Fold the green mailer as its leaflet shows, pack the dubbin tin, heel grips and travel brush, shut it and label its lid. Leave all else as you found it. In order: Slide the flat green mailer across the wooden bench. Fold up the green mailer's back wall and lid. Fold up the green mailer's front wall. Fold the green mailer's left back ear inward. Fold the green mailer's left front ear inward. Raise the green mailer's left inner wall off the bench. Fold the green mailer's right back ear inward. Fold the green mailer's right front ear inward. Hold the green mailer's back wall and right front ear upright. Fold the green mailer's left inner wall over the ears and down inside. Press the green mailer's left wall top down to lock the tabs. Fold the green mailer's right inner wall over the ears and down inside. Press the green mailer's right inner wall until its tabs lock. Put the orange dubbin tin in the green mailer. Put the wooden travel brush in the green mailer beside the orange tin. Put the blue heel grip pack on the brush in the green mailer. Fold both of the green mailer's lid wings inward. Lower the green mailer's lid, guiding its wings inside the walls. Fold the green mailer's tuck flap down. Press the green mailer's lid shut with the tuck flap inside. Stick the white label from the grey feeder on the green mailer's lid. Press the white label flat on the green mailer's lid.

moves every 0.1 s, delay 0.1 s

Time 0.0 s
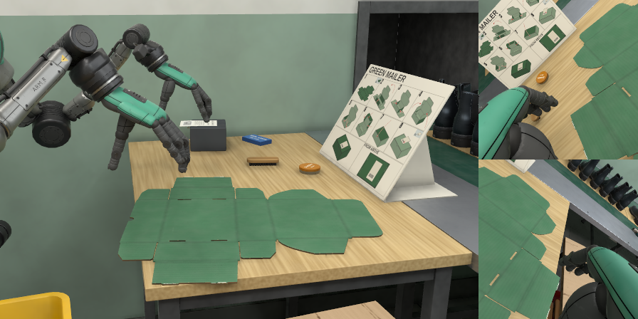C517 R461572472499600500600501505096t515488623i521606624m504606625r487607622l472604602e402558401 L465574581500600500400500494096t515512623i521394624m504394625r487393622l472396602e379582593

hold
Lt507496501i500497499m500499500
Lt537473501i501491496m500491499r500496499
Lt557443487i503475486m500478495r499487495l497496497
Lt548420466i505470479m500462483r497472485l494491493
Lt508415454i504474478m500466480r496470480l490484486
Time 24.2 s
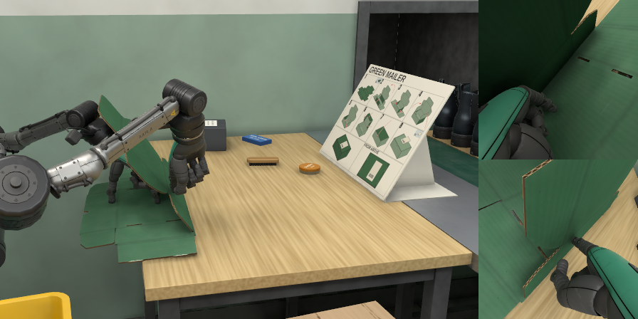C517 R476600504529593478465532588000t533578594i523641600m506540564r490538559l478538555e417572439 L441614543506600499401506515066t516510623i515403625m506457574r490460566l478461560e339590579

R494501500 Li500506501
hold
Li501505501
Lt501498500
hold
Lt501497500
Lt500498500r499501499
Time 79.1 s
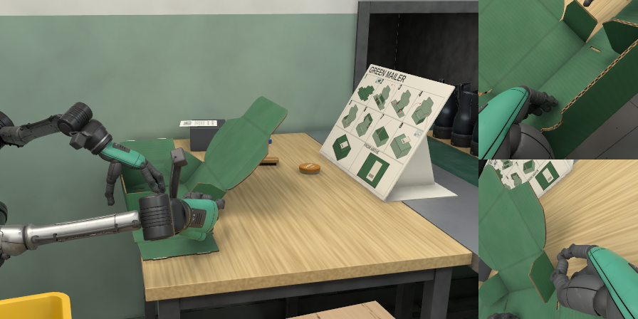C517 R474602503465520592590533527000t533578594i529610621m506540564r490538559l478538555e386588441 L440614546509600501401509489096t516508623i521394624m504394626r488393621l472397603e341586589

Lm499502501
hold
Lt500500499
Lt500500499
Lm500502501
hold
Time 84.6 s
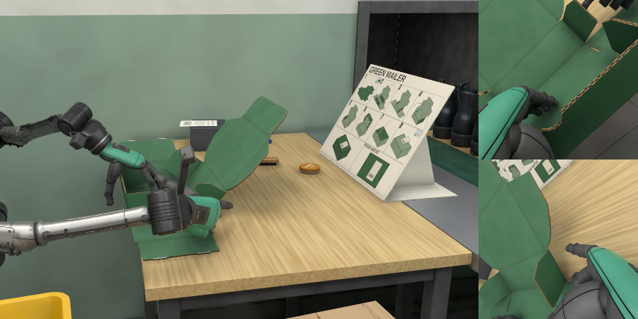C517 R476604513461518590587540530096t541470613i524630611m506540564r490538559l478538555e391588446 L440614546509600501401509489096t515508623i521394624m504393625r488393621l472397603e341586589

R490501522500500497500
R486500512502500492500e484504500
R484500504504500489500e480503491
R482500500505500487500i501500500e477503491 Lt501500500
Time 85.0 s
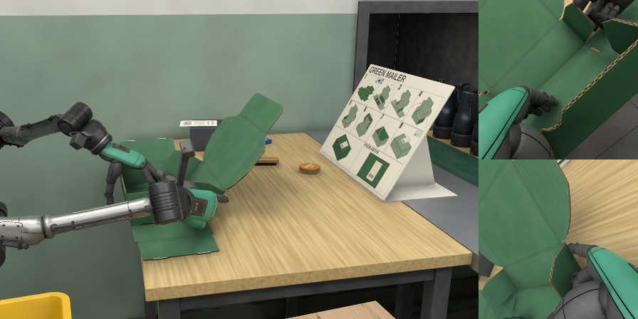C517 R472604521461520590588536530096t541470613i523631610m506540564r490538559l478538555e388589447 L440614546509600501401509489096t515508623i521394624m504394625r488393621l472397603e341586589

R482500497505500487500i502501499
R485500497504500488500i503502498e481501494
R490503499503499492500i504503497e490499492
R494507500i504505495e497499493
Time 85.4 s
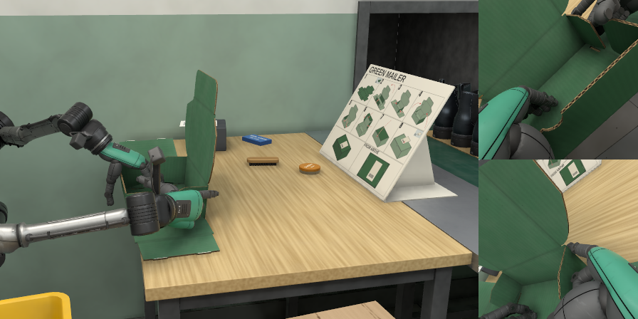C517 R465604520466521592593518531096t541470613i524632609m506540564r490538559l478538555e379590444 L440614546509600501401509489096t516508623i521394624m504394625r488393621l472397603e341586589

R497510500i503506495e499500497
R499510501
R501506501i500503497 Lt499500500
R501504500t496496498i500502498
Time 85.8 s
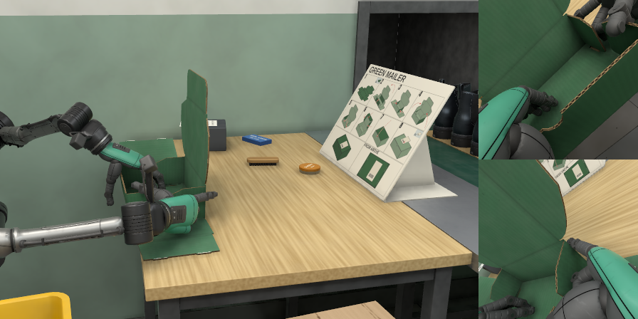C517 R464607520466520592594515532096t544470612i528638604m506540564r490538559l478538555e378590442 L440614546509600501401509489096t516508623i521394624m504393625r488393621l472397603e341586589

Rt495496498i501501498
Lm499502501
Rt493499500i501502497
Rt490500502i501503497 Lt500503501
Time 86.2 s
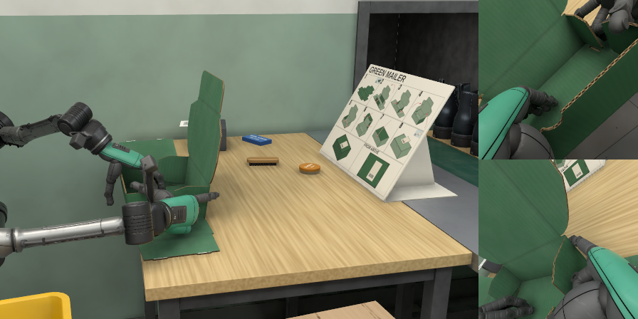C517 R464607520465521591594515532096t544466609i529640601m506540564r490538559l478538554e379590442 L440614546509600501401509489096t515508623i521394624m504393625r488393621l472397603e342586589

Rt488502504i501503497
Lt500502500m500503501
Rt481503505i501501499 Lt500501499
Rt477504505i501501498
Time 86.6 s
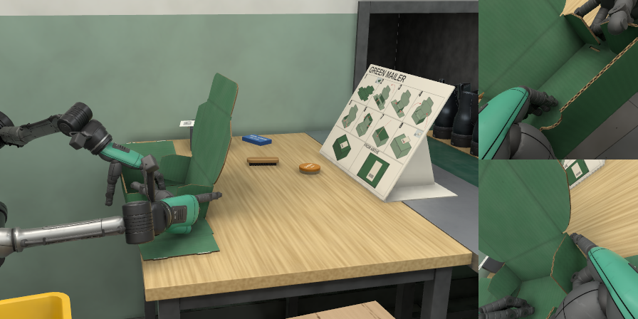C517 R464607520465521591593516532096t542468611i530644597m506540564r490538559l478538554e379590442 L440614546509600501401509489096t515512623i521394624m504393625r488393621l472397603e341586589

Rt477504505i501502497 Lt500501500
R499505500501500498500t479504503i501502497
Rt480502502i501503496
Rt480501501i502503496
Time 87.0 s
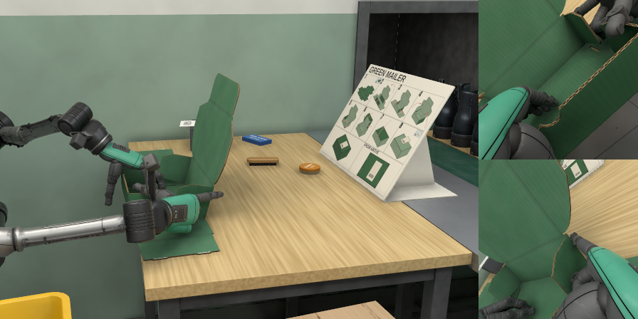C517 R464606520465520592593517532096t537471614i530645596m506540564r490538559l478538555e379590442 L440614546509600501401509489096t515513623i521394624m504393625r488393621l472397603e342586589

Rt481500501i501502496
hold
Ri501501498 L499505501t500497501i500502501m500505501r500503500l500503502
Rt482501501i501502496 L497497500t500492501i500508501m500510500r500509500l500507504
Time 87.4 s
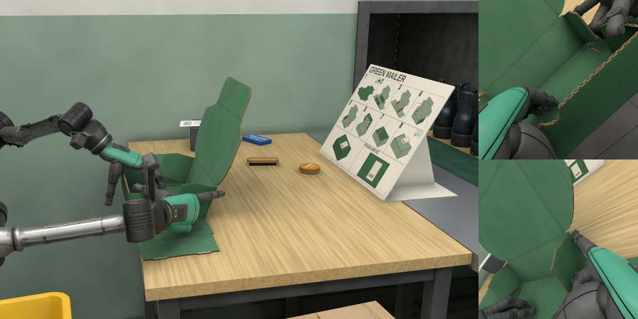C517 R464606520465520592593517532096t535471614i531647592m506540564r490538559l478538555e379590442 L440614546509600501401509489096t515513623i521394624m504393625r488393621l472397603e342586589

Rt482502502i501503495 L495486500t500488501i500511501m500513500r500512500l500510505
Rt482503503i501503495 L492469498t500488500i500512500m500513500r500512500l500509504
Rt482503503i501503495 L490457498t500497500i500501500m500501500r500506500l500503501
Rt482504503 L491453500500502501500t500487501i500506501m500505501r500505500l500503501
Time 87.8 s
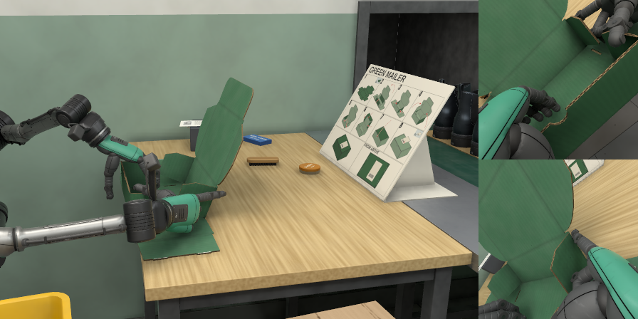C517 R464606520465520592593517532096t535472614i532648591m506540564r490538559l478538555e379590442 L437608546506600501401506489079t515500624i521407626m504406625r488406622l472407608e343586589

Rt482504503 L494457506500505501500t500496500i500502500m500503500r500502500
Ri501502496 L497472523501514502500m500505500r500502500
L500487538501523503500i500502499
Rt483503502 L501495548500529503500t500487499i500505500m500504500
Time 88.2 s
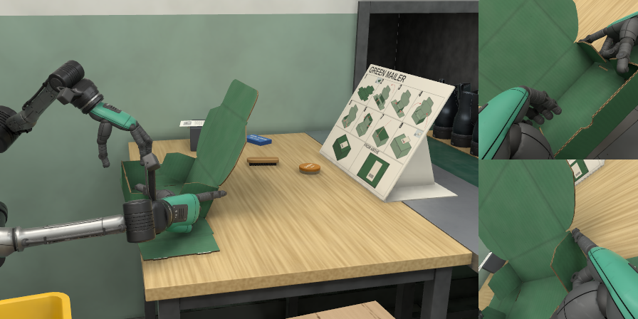C517 R464606520465520591593516532096t535476616i532649589m506540564r490538559l478538555e379590442 L434591550505600501400505499069t515494625i521410626m504410625r488410622l473412609e346584592

Rt483503503 L501496550500530503500t499500500i500501500m500501500
Ri501503496 L501497549500530503500
Rt483504503i501503495 L502499546501530503500t500507500
Ri501502496 L502504542502530503500
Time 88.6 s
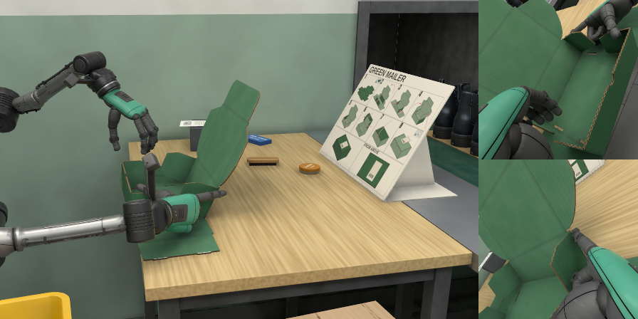C517 R464606520465520592593516532096t535478618i533650588m506540564r490538559l478538555e379590442 L434589570501600501409501540065t515492624i521412626m504412625r488411622l473412610e341574609

Rt482499500 L501510536502529504500
Rt483497499 L501516527502524504500
Rt483496499 L502521518502518503500
L502524507502510502500
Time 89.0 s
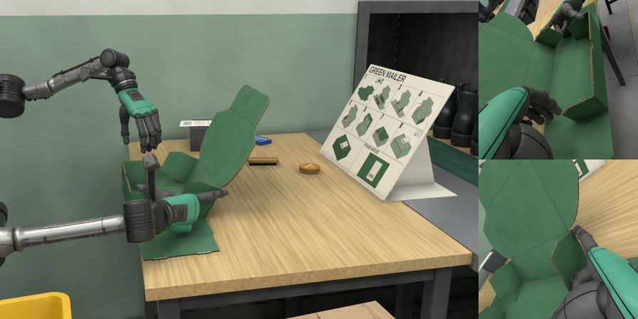C517 R464606520465520591593516532096t535476616i534651585m506540564r490538559l478538555e379590442 L435593585497600504432495573068t515495624i521412625m504412625r488411622l473412610e344568616

L502523497
Rt483500501 L503514489
L504505485
L505501483
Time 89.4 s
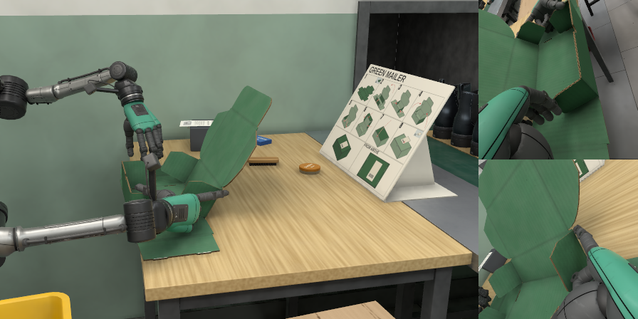C517 R464606520465520591593517532096t535474616i534652584m506540564r490538559l478538555e379590442 L435601586495600506439493579068t515495624i521412626m504412625r488411622l473412610e345569614

Rt483500501 L504501483
L503501489
L501498497500501499500
L499487507499502499500
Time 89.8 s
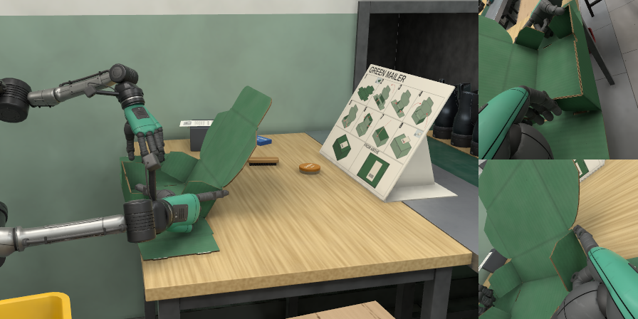C517 R464606520465520591593516532096t535475616i534652584m506540564r490538559l478538555e379590442 L437602580495600506439493579067t515495624i521412626m504412625r488411622l473412610e347570612

L498475516496503498500
L498468527491508495500
L497470536485513492500
L495481546481515490500
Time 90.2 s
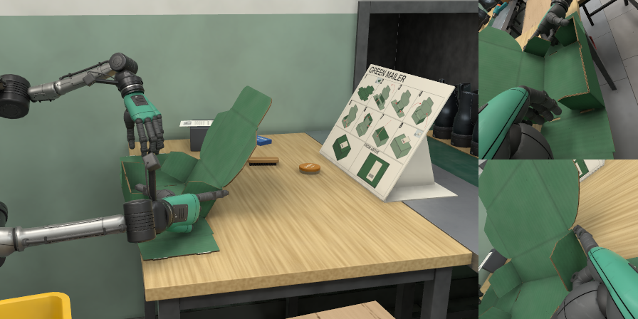C517 R464606520465520591593516532096t535475616i534652584m506540564r490538559l478538555e379590442 L436593585500600500444500583068t515495624i521412625m504412625r488411622l473412610e346567615

Rt483499500 L493495553478516490500
L492504554477516491500
Rt483498500 L493506551478515492500
L495505535485510494500
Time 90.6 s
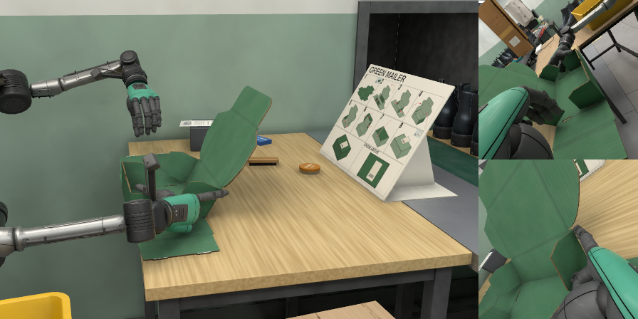C517 R464606520465520591593516532096t535474616i534652584m506540564r490538559l478538555e379590442 L434588605511594468466534588068t515495624i521412625m504412625r488411622l473412609e347565617

Rt483499501 L498503514
Rt483501501 L500501502499502500500
hold
Rt483499501
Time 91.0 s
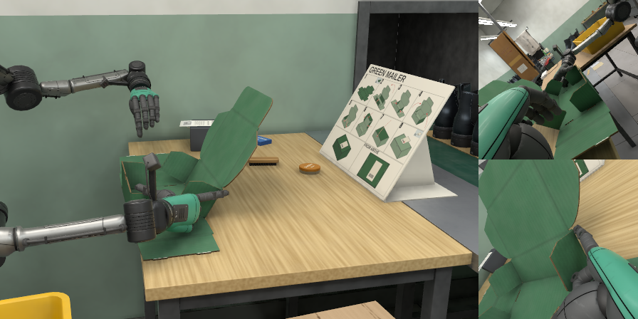C517 R464606520465520591593517532096t535475616i534652584m506540564r490538559l478538555e379590442 L432589614513588454476547585068t515495624i521412625m504412625r488411622l473412609e353562617

Rt483498500 L500501499
Rt483498500 L497506497497493499500
Rt482497499 L492512493492484496500
L488516490489479494500
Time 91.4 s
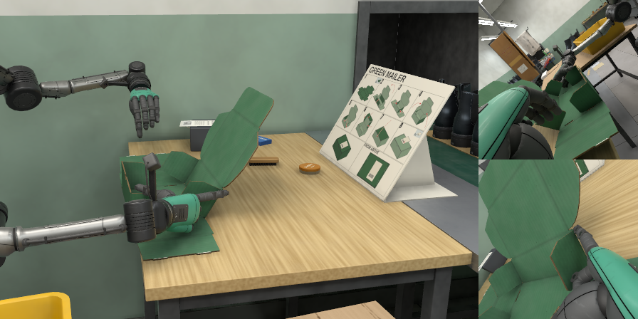C517 R465606520465520591593517532096t535474616i534652584m506540564r490538559l478538555e379590442 L432590613515587454474549583068t515495624i521412625m504412625r488411622l473412609e351564617

L487516490488478493500
L489517489488480494500
L491519488489482494500
L496521485493487496500
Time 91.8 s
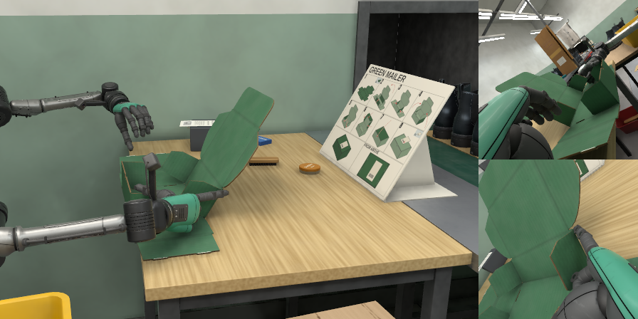C517 R464606520465520591593517532096t534474616i534652584m506540564r490538559l478538555e379590442 L428596609538577448456564563068t515495624i521412625m504412625r488411622l473412609e332575610

L501522482
L505517478
L507510476500500500500
L507496477499499499500
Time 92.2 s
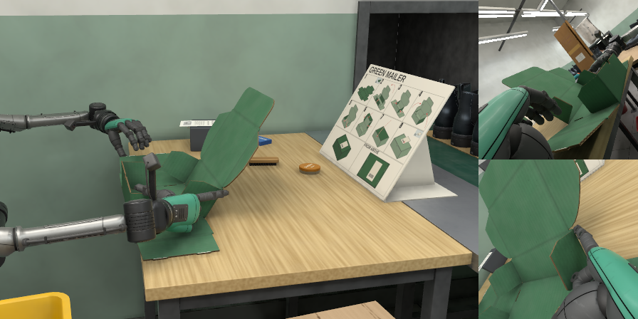C517 R464606520465520591593517532096t534474616i534652584m506540564r490538559l478538555e379590442 L428604601546572448452569554068t515495624i521412625m504412625r488411622l473412609e325580601

L506482480497498498500
L507472483
L508468482499500499500
L511466478500502499500
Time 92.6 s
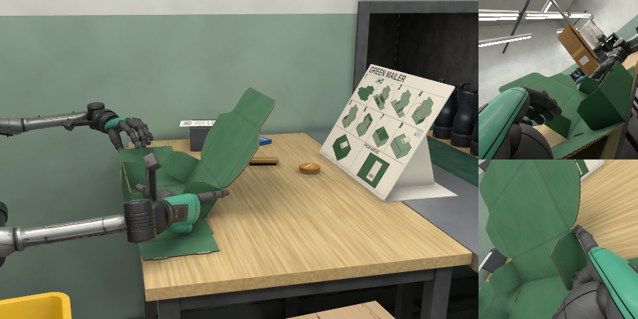C517 R464606520465520591593517532096t534473616i534652584m506540564r490538559l478538555e379590442 L431599593549570448452572551068t515495624i521412625m504412625r488411622l473412609e324582598

L514466474500505500500
L517470469500509500500
L519476465501512501500t500499500
Ri500500499 L520485463502515501500
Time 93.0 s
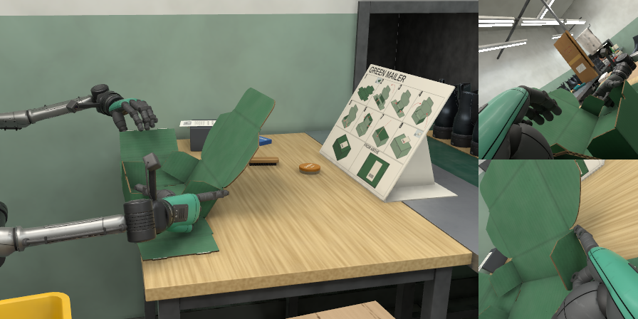C517 R464606520465520591593517532096t534473616i534652584m506540564r490538559l478538555e379590442 L437585582545570444456572555069t515495624i521412625m504412625r488411622l473412609e329582600

Ri501501498 L520492463502517501500
Ri501501498 L512501489502517501500
L500508528502516501500
L491511553502513501500t499498501
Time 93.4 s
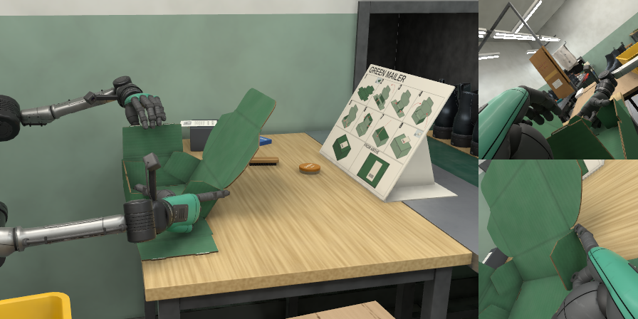C517 R465606520465520591593517532096t534473616i534653582m506540564r490538559l478538555e379590442 L443581569530573438469569566068t515495624i521412625m504412625r488411622l473412609e345579602

L488510559502510501500
L487508559502507501500
L486506558t500500499e508478520
L485508557504501501500
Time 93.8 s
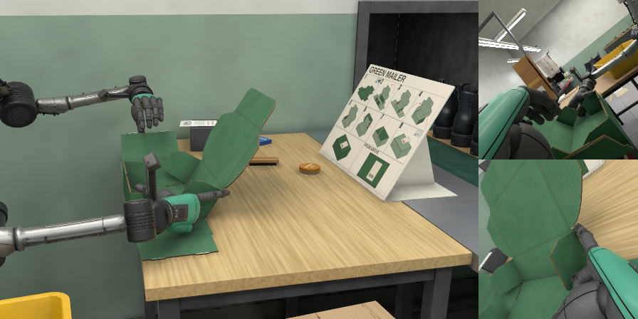C517 R464606520465520591593517532096t534473615i534653582m506540564r490538559l478538555e379590442 L438585592519574436479567571067t515494625i521412625m504412625r488411622l473412609e353571609

L484512556508500502500
L489511539507500502500
L495506517
L499501503502500501500
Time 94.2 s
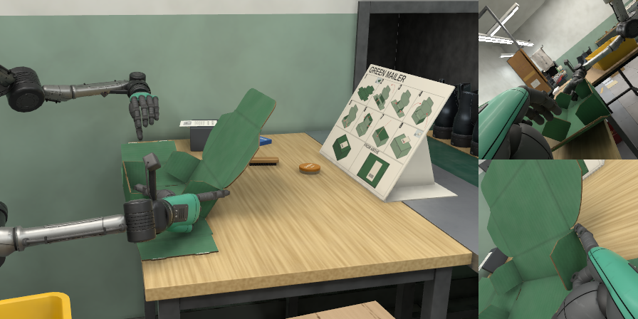C517 R464606520465520591593517532096t534473615i534653582m506540564r490538559l478538555e379590442 L432589614517579441479562576067t515494624i521412625m504412625r488411622l473412609e355563616

L500500499
hold
L501501500
R497506500501500498500 L502510502501500500500
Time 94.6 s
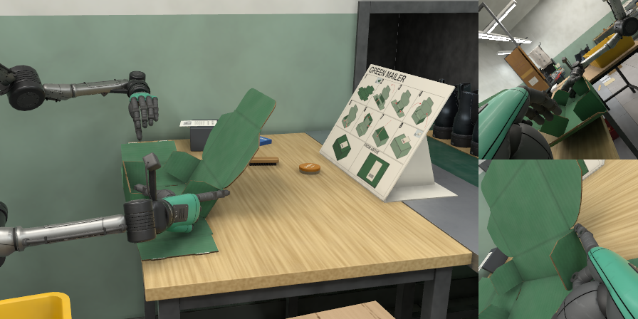C517 R464606520465520591593517532096t534473615i534653582m506540564r490538559l478538555e379590442 L432590615517580442478560577067t515494624i521412625m504412625r488411622l473412609e355562616

R497506500500500499500 L502522504503501501500
L503531506504501501500
R498506500501500499500 L503532506505501501500
R498506500501500499500 L504525496
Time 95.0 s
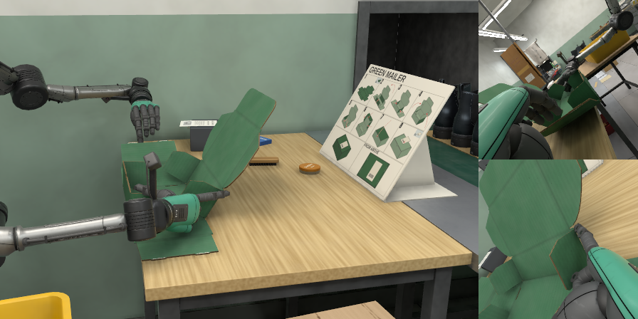C517 R464606520465521591593518532096t534473616i534653582m506540564r490538559l478538555e379590442 L433598616515582445478557579067t515494624i521412625m504412625r488411622l473412609e359561615

R498506499500500500500 L506513482500500500500
L507501475497500499500
R498505500501500499500i500500499 L506494474495500499500
R498505501501500500500i501500499 L507490473494501499500m500495501
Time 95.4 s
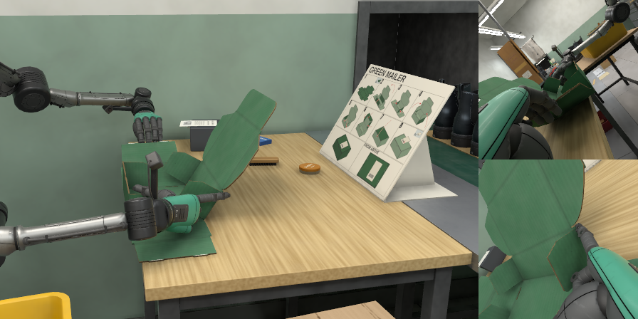C517 R464607520464521591593520532096t532470614i534654580m506540564r490538559l478538555e380589441 L434604612516582445479558579065t515494624i521412625m504416624r488411622l473412609e360563613

L508487473494501499500m500494501
R499505501500499499500t486502501 L508485473495501500500m500495501
R499505501t486503502i501500500 L507483475496500500500
Ri501501498 L507483477497500499500m500499501e493506497
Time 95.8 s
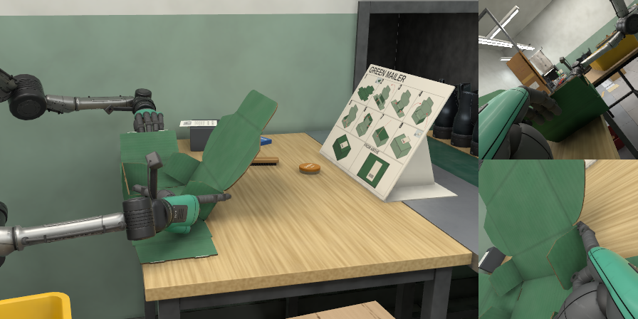C517 R464607520465520591593522531096t530469613i535654578m506540563r490538559l478538555e379589441 L437598601517576437481565573068t515494624i521412625m504411625r488411622l473412609e358568609

L506486476497500499500
L505491482m500501500
L503496492
Lm500501499
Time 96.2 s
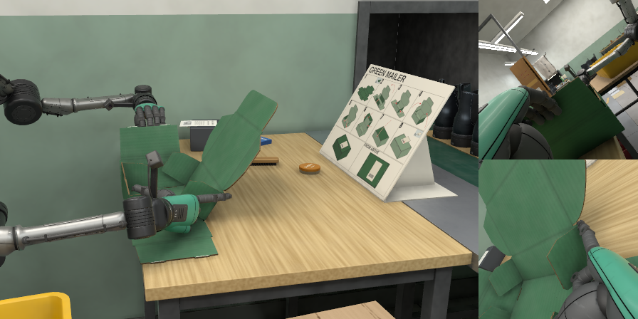C517 R464607520464521591592522531096t530469614i535656575m506540563r490538559l478538555e380589441 L440592592518573434481568571068t515494624i521412625m504410626r488411622l473411609e356571608

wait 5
L501500500m499499500
hold
hold
Rt485501501i496497507 Lm500499500
Rt481504503i490496510
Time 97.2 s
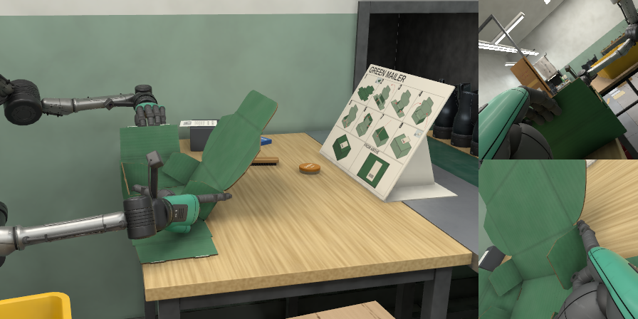C517 R464607520464521591592522531096t530469614i535656575m506540563r490538559l478538555e380589441 L440591592518573434481568571067t515494624i521412625m503412625r488411622l473411609e356571608

Rt477508503
Rt475509503
Rt476506500
Rt476506500
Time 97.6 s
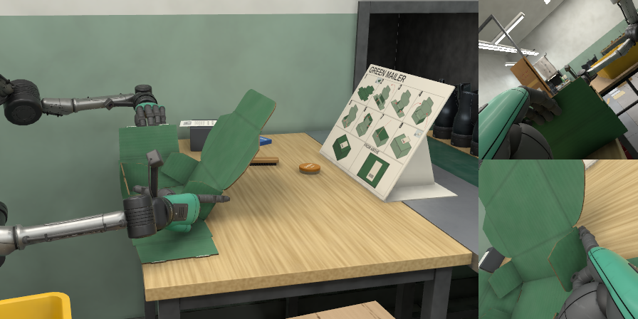C517 R464606520465520591593522531096t526470615i526654582m506540563r490538559l478538555e380589441 L440591592518573434481568571067t515494624i521412625m504412625r488411622l473411609e356571608

Rt477506500i500498503 Lm501499500
L501500500
hold
hold
Rt502501502
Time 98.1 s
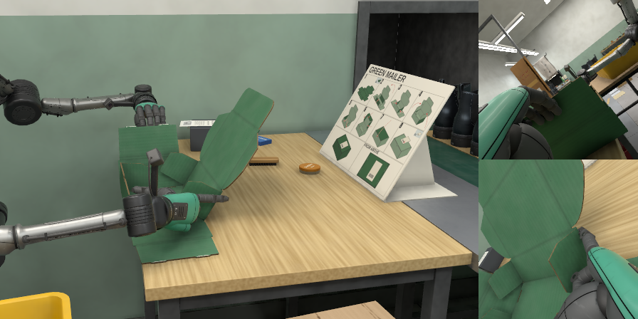C517 R464606520465521591592523531096t523468613i526652583m506540563r490538559l478538555e380589441 L440591592518573434481568571067t515494624i521412625m504412625r488411622l473411609e356571608

Rt524503500
Rt524506500
Rt522505497 Lm499500500
Rt519498492
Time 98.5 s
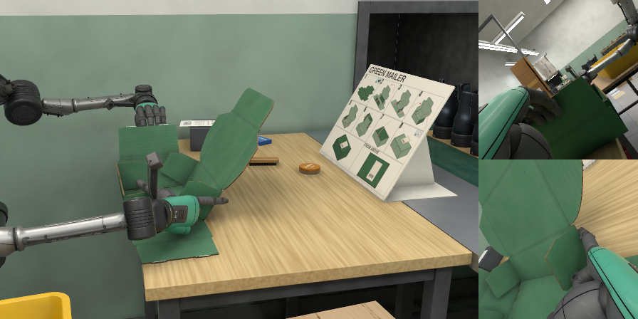C517 R464607520465521591593521531096t547474614i526652584m506540563r490538559l479537554e379590441 L440591592518573434481568571068t515494624i521412625m505411625r488411622l473411609e356571608

Rt505495495
Rt494494498
Rt490494500
Rt489497502
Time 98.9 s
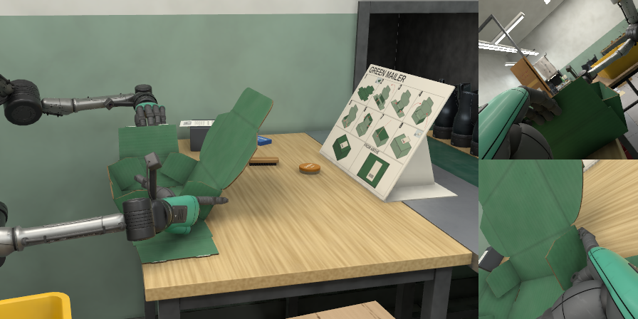C517 R464607520465521591593520531096t555470609i526652584m506540563r490538559l479537554e379590441 L440591592518573434481568571067t515494624i521412625m504412625r488411622l473411609e356571608

Rt485498503
Rt483499503
Rt483499503
Rt484500503i498498504
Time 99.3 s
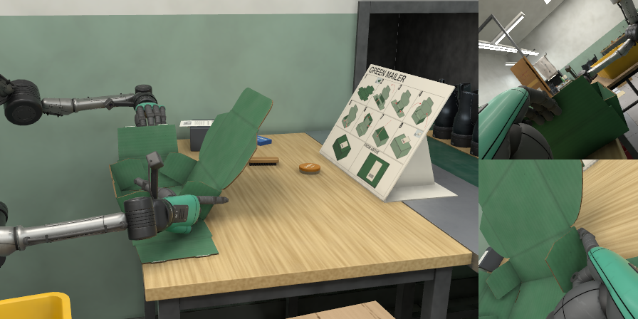C517 R464607520464521591593521531096t545469611i526652584m506540563r490538559l478538554e380589441 L440591592518573434481568571067t515494624i521412625m504412625r488411622l473411609e356571608

Rt489500502i496497505 Lm500501500
Rt492500502i495497505
Rt494500501i496497505
Rt493500501i504492511
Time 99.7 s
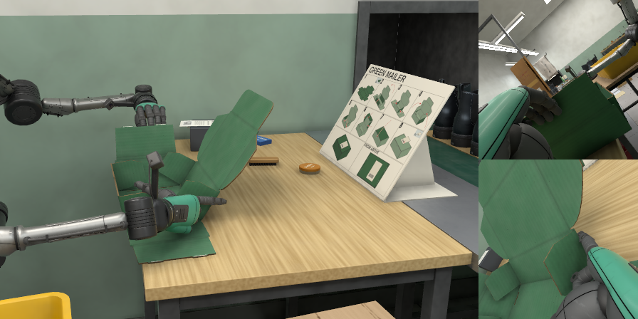C517 R464607520464521591592521531096t539471614i521649589m506540563r490538559l478538554e380589441 L440591592518573434481568571067t515494624i521412625m504413625r488411622l473411609e356571608

Rt492500500i507490513 Lm500499500
Rt494499500i508491511
Rt497498500i504497503
Rt499498500i502501499
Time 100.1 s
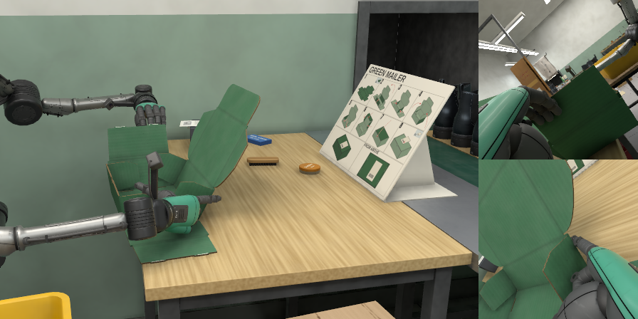C517 R464607520464521591593521531096t538472614i527641601m506540563r490538559l478538554e380590441 L440591592518573434481568571067t515494624i521412625m504413625r488411622l473411609e356571608

Rt497499500i501503497 Lm500499500
Rt494500500i503494506
hold
Rt483498501i502492507 Lm501498501
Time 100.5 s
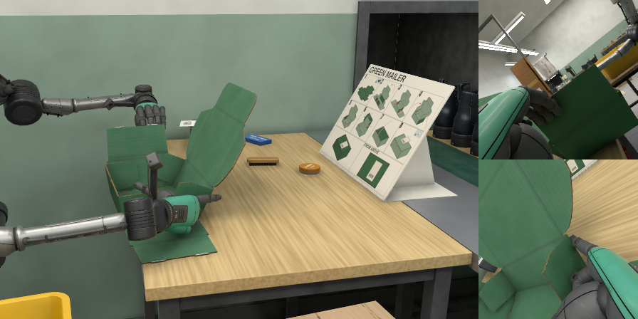C517 R464607520464521591593521531096t538471614i529639602m506540563r490538559l478538554e379590441 L440591592518573434481568571067t515494624i521412625m504412625r488411622l473411609e356571608

Rt479500502i501499501
Rt480502502i502500500 Lm500499500
Rt481503500i502499501
Rt485501499
